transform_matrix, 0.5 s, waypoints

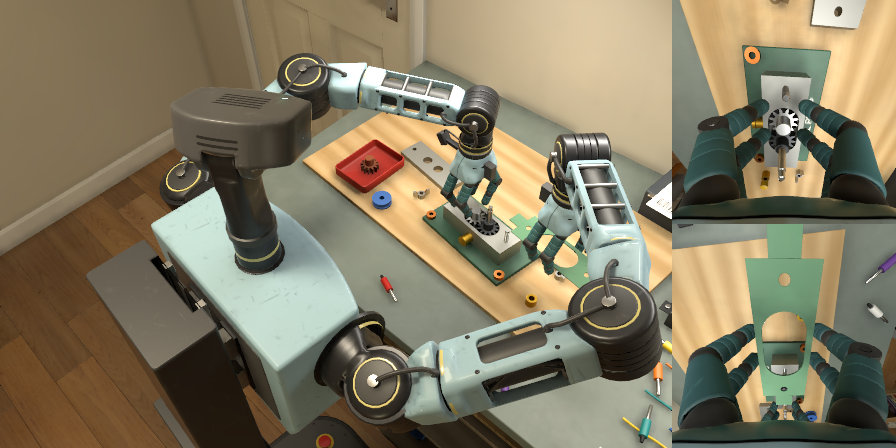R 510 -178 141, 0 0 -100, -100 9 0, 54, tips 19 -34 131, 19 36 131, -19 35 131, -19 -35 131. L 527 33 95, 0 0 -100, 100 -4 0, 30, tips 19 23 131, 19 -23 131, -19 -23 131, -19 23 131. Base. Camera -168 -531 1033, 37 56 -75, 77 -63 -9
right matrix: -0.086 -0.996 0.000 0.510 -0.996 0.086 0.000 -0.178 0.000 0.000 -1.000 0.141; gripper: 0.054; thumb: 0.019 -0.034 0.131; index: 0.019 0.036 0.131; middle: -0.019 0.035 0.131; ring: -0.019 -0.035 0.131
left matrix: 0.042 0.999 0.002 0.527 0.999 -0.042 0.000 0.033 0.000 0.002 -1.000 0.095; gripper: 0.030; thumb: 0.019 0.023 0.131; index: 0.019 -0.023 0.131; middle: -0.019 -0.023 0.131; ring: -0.019 0.023 0.131
base: 0.000 0.000 0.000

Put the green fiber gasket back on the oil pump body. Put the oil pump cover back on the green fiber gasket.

right matrix: -0.087 -0.996 0.004 0.510 -0.996 0.087 0.004 -0.174 -0.005 -0.003 -1.000 0.141; gripper: 0.051; thumb: 0.019 -0.033 0.131; index: 0.019 0.034 0.131; middle: -0.019 0.034 0.131; ring: -0.019 -0.033 0.131
left matrix: 0.045 0.999 0.002 0.527 0.999 -0.045 0.000 0.035 0.000 0.002 -1.000 0.110; gripper: 0.033; thumb: 0.019 0.026 0.131; index: 0.019 -0.026 0.131; middle: -0.019 -0.026 0.131; ring: -0.019 0.026 0.131
base: 0.000 0.000 -0.001
